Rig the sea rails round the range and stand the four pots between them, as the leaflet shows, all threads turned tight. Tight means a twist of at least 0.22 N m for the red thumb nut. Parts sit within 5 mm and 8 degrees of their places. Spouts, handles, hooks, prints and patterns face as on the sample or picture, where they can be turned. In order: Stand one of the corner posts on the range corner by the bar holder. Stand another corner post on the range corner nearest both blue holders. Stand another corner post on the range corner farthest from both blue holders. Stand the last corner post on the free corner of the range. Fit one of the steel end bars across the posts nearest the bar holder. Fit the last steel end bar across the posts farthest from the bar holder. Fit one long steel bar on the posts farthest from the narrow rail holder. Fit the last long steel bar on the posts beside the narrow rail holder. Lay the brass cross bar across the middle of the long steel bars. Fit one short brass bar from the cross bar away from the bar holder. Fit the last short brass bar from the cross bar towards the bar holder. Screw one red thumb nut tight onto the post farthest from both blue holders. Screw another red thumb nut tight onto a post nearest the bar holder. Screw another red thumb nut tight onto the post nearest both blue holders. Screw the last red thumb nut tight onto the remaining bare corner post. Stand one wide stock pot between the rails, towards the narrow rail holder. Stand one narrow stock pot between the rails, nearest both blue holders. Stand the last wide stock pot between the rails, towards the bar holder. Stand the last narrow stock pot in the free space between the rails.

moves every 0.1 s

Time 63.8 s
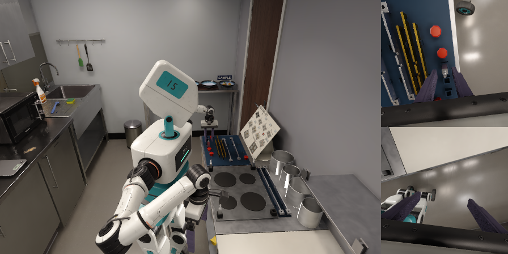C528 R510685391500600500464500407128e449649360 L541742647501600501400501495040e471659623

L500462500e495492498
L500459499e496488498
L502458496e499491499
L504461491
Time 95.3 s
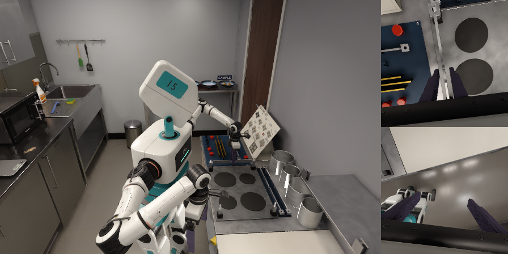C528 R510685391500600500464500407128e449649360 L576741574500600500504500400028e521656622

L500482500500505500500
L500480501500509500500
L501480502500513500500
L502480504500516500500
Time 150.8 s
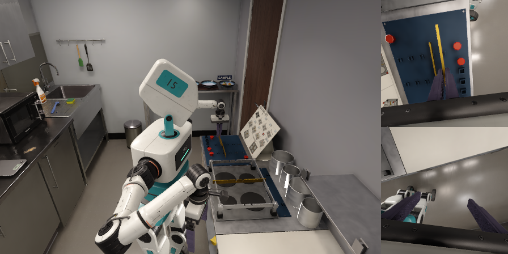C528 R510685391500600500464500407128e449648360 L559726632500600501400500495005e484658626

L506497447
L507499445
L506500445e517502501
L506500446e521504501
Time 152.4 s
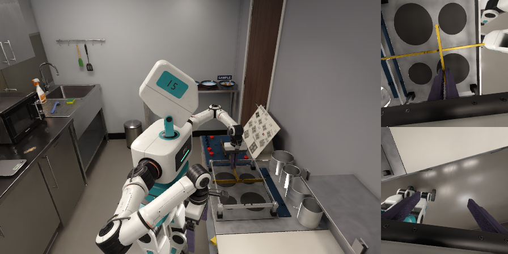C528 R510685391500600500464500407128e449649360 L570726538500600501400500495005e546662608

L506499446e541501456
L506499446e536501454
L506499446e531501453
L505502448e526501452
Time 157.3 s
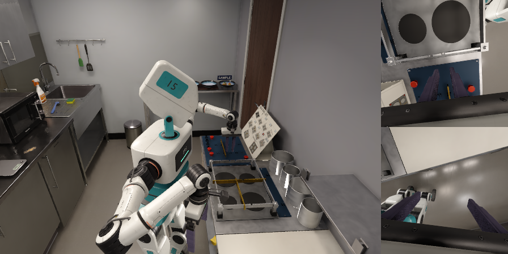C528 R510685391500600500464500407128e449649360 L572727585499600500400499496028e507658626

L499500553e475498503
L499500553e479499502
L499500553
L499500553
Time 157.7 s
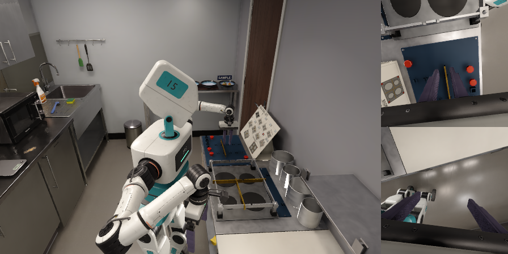C528 R510685391500600500464500407128e449649360 L571727612499600500400499496028e497658627

L499500553
L499503549
L499507544e498502500
L499515533e500504500
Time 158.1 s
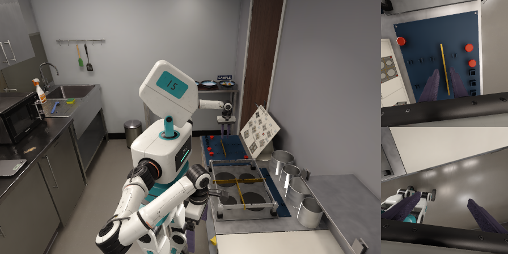C528 R510685391500600500464500407128e449649360 L570729634499600500400499496028e495657627

L500524518e502502500
L500530507e503501500
L501532501e504502500
L501528500e505503500
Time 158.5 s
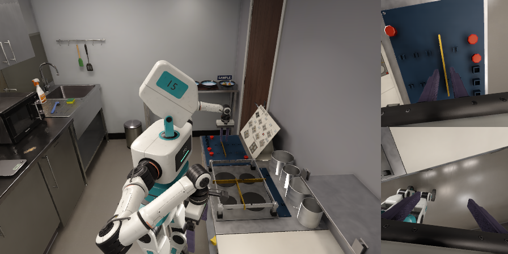C528 R510685391500600500464500407128e449649360 L570741639499600500400499496028e497659627

L500522500
L500514500
hold
hold
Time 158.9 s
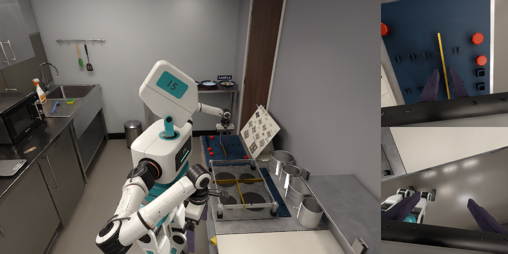C528 R510685391500600500464500407128e449649360 L570748639499600501400499496028e499659627

hold
L500506504
L500513508
L500517507499499499500
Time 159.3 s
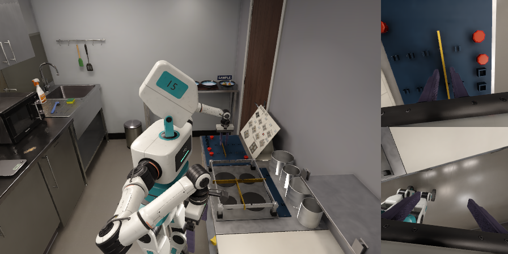C528 R510685391500600500464500407128e449649360 L570750641499600501400499496028e500659627

L500519504
L500518502500500500500
L500514500
L500508500
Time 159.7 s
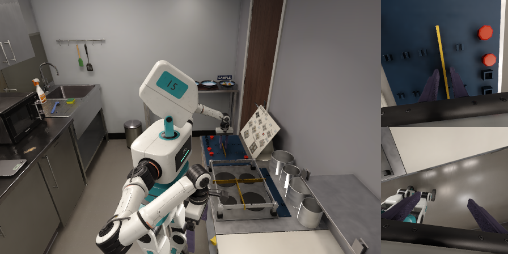C528 R510685391500600500464500407128e449649360 L570758642500600500400500496028e503660627

hold
hold
hold
L500493500
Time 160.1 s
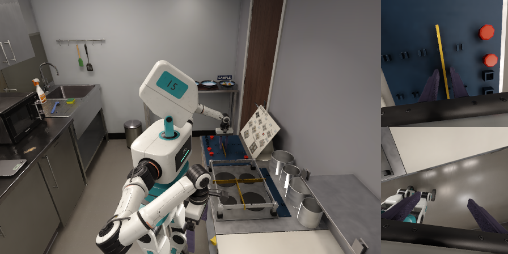C528 R510685391500600500464500407128e449649360 L570758642500600500400500496028e503660627

L499487500
L500481498
L500478494e490500501
L500482484e491502501
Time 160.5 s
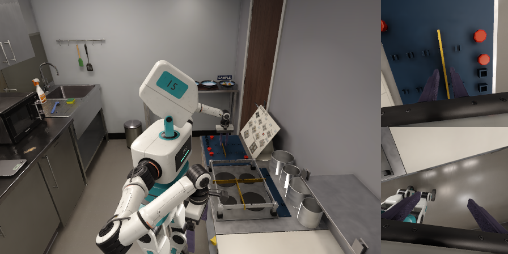C528 R510685391500600500464500407128e449649360 L570750640500600500400500496028e500659627

L501488476
L501494478
L500499485
L500500493
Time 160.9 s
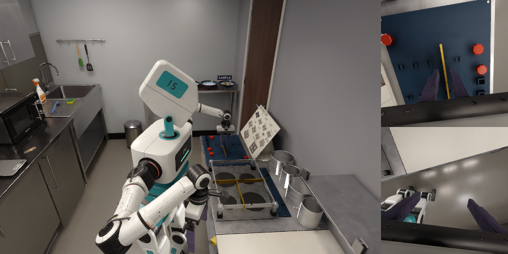C528 R510685391500600500464500407128e449649360 L570748632500600500400500496028e498659627

hold
hold
L500500507
L500501515
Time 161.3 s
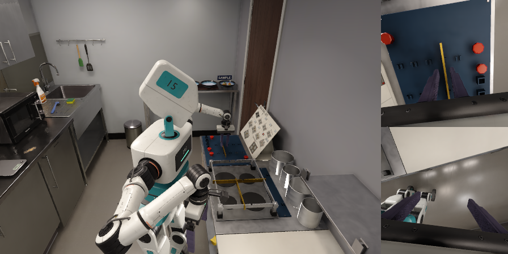C528 R510685391500600500464500407128e449649360 L570747633500600500400500496028e498659627

L500501517
L500500515
L500500509
hold
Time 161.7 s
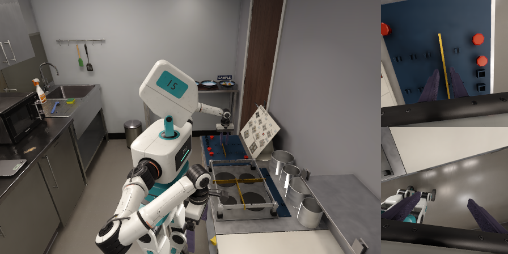C528 R510685391500600500464500407128e449649360 L570748639500600500400500496028e499659627

hold
L500506504501500500500
L499513509
L499517508
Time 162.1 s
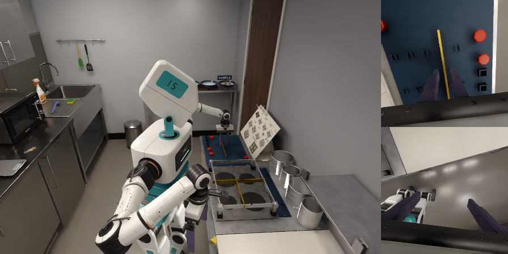C528 R510685391500600500464500407128e449649360 L570752641500600501400500496028e500659627

L500519505
L500518502
L500514501
L500508500e501503501
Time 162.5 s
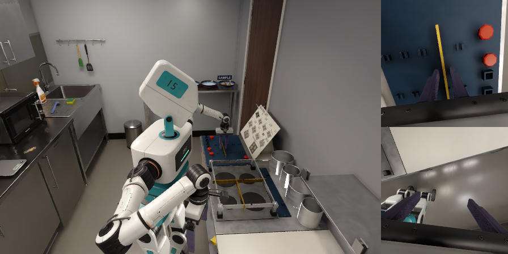C528 R510685391500600500464500407128e449649360 L570759642500600500400500496028e503659627

Le499503500
hold
hold
L500500500500500500471
hold
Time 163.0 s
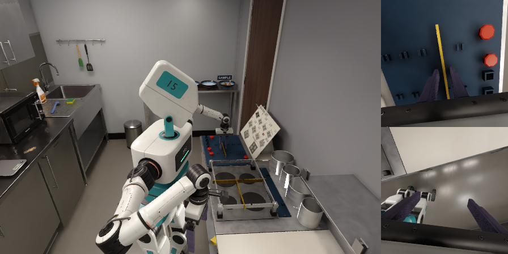C528 R510685391500600500464500407128e449649360 L570759642500600501400500496028e503660627

hold
hold
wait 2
L500498500
L500492500
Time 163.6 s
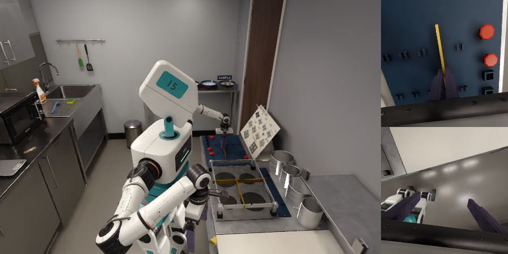C528 R510685391500600500464500407128e449649360 L570759642500600501400500496005e503660627

L500483500
L500473500
L500465500
L500459500e490500501
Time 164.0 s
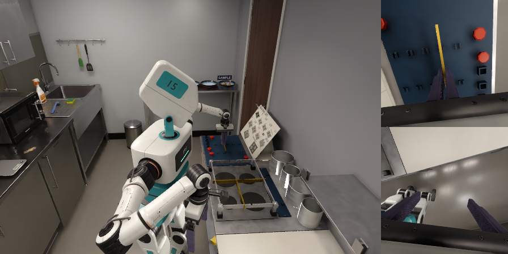C528 R510685391500600500464500407128e449649360 L570748642500600501400500496005e499659627

L500457498
L501458494
L501462487
L503475471
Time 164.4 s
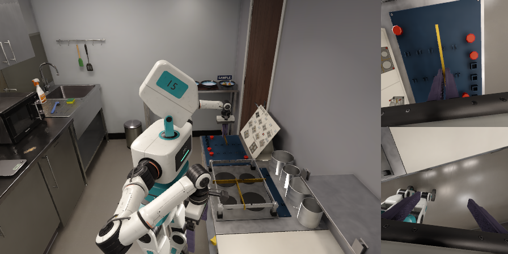C528 R510685391500600500464500407128e449649360 L570729639500600501400500496005e496658627

L506489455
L507496447e507503500
L507499446e510505500
L507500446
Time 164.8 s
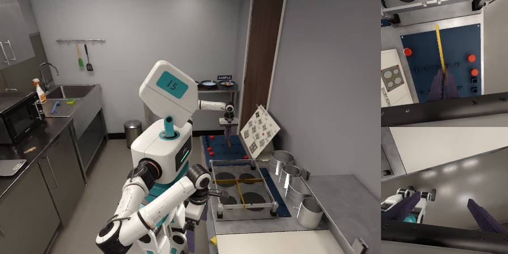C528 R510685391500600500464500407128e449649360 L573726617500600501400500496005e499658627

L507500446
L507500446
L507499446
L507499446
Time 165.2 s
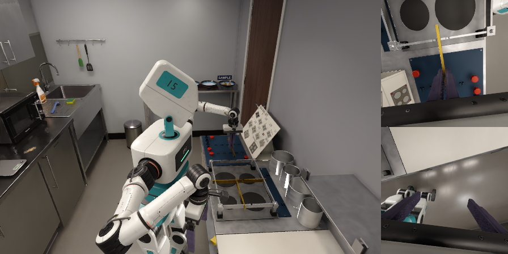C528 R510685391500600500464500407128e449649360 L576726593500600501400500496005e509658626

L507500447
L507500447
L506499447
L506499446500501500500
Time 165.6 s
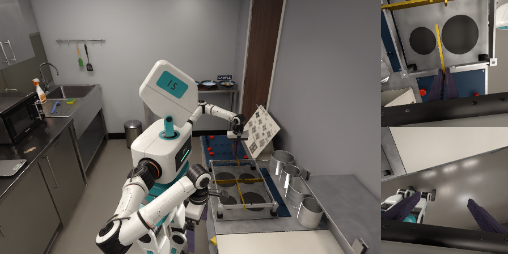C528 R510685391500600500464500407128e449649360 L579727573500600501400500496005e526660621

L507501448
L506509459
L504517471
L502519485e511502493
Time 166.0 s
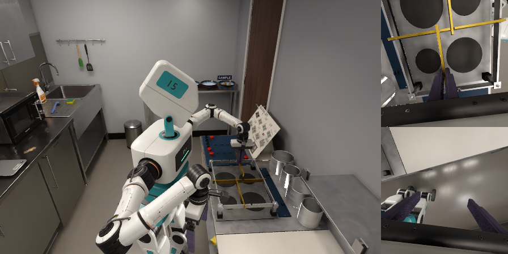C528 R510685391500600500464500407128e449649360 L582731551499600502400499496005e541663612

L501516495
L500509499
hold
hold
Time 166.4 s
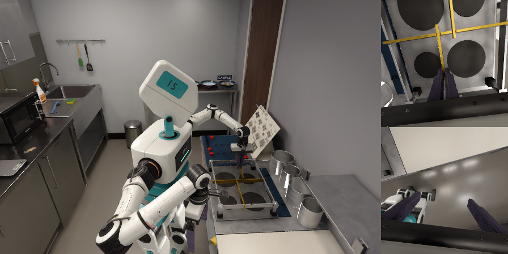C528 R510685391500600500464500407128e449649360 L582736550500600501400500496005e542663612

hold
L500505501
L500510501499499500500
L500510501
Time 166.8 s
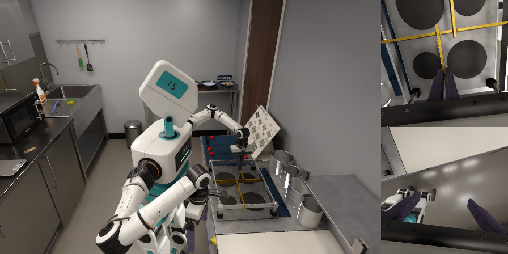C528 R510685391500600500464500407128e449649360 L582739550500600500400500496005e541663612

L500507500
L500506500
L500506500
L500506500
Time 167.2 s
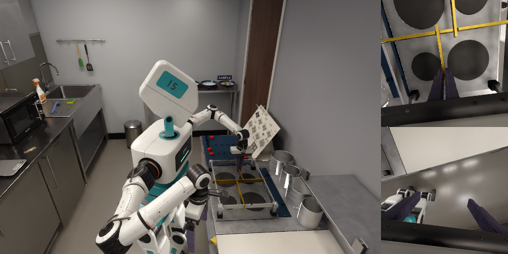C528 R510685391500600500464500407128e449649360 L582741550500600500400500496005e541664612

L500506500500500499500
hold
hold
hold
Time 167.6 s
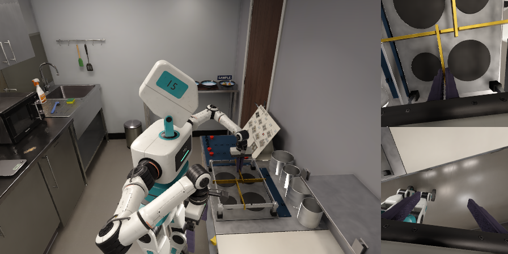C528 R510685391500600500464500407128e449649360 L582743550501600501400501496005e541664612

L500502500500500501523
hold
L500502500500500500500
hold
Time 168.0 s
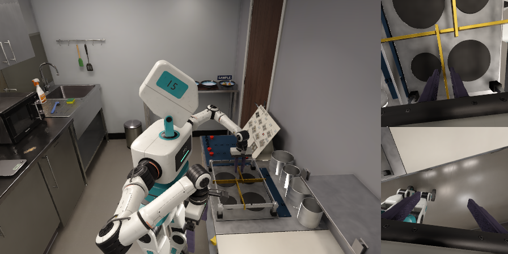C528 R510685391500600500464500407128e449649360 L582743550500600501400500496028e541665612

hold
hold
L500495500
L500488500
L500479501500499500500
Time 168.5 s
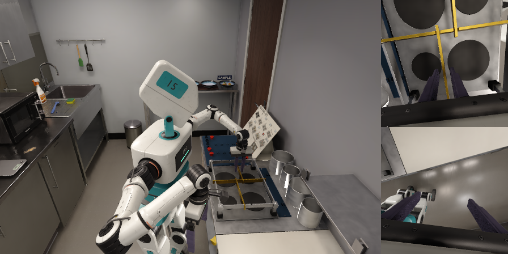C528 R510685391500600500464500407128e449649360 L582741550500600500400500495028e541664612

L500471501500496500500
L497470511500493500523
L494476527500491500500
L491485540500490500500
